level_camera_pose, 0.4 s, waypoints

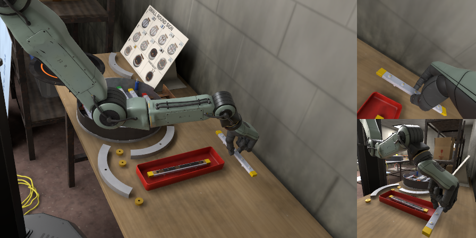R 339 813 962, 1 100 0, 93 -1 38, 2, tips 19 42 148, 21 74 150, 8 52 77, -13 50 69. Base. Camera 908, 9 59 80, 99 -16 0
R585703490501600500593499538002t500500500i500500500m500500500r500500500 B500500500

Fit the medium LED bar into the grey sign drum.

R566696491500600499596500527000t506534485i507465484m500502499r500502499
